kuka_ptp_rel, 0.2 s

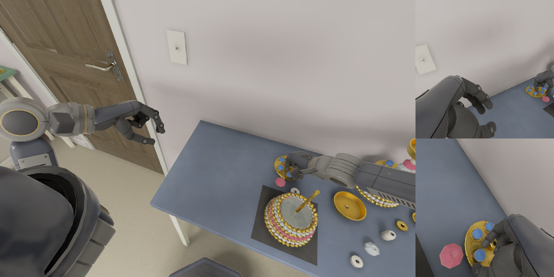R joints 38 90 -125 90 57 -24 49, 535 -135 23, 0 0 -100, 87 50 0, 17, tips 16 25 124, 16 68 125, 7 44 69, -10 41 61, -22 39 56. L joints 88 37 -34 127 93 -100 10, 342 262 283, 17 -54 -82, -94 17 -30, 19, tips 15 -30 124, 24 -64 125, 6 -64 125, -10 -40 66, -21 -40 59. Torso joints 590. Base. Camera 105 28 627, 60 23 -76, 36 -93 0

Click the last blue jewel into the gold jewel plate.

R: PTP_REL {A1 0.08, A2 0.86, A3 0.13, A4 0.48, A5 0.95, A6 -0.06, A7 -0.32}
R: GRIP(16.6)
R: SET_middle({middle_x -0.5, middle_y -0.3, middle_z 1.8})
R: SET_little({little_x -0.3, little_y 0.3, little_z 1.0})
L: GRIP(19.5)
